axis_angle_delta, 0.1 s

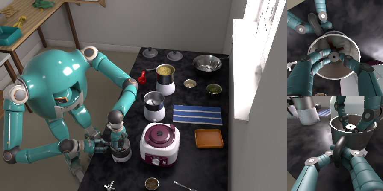R 498 14 48, 37 83 -41, 91 -41 -1, 0, tips 0 3 141, 12 -3 143, -12 -2 144. L 563 52 80, -1 0 -100, -16 99 0, 17, tips 0 17 145, 12 -17 146, -12 -17 146. Base. Camera 1322 -363 1244, -57 45 -69, 66 75 -6

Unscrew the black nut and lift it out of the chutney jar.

right position: 0.0 0.0 0.0; rotation: -0.19 0.58 -0.79 0.1; thumb: 0.0 2.3 -1.8; index: 0.0 -1.8 -1.1; middle: 0.0 -2.2 -1.5
left position: 0.1 0.0 -0.1; rotation: 0.17 -0.11 0.98 0.6; gripper: 0.3; thumb: 0.0 -0.8 -0.3; index: 0.0 0.7 -0.2; middle: 0.0 0.6 -0.2
base: 0.0 0.0 0.0
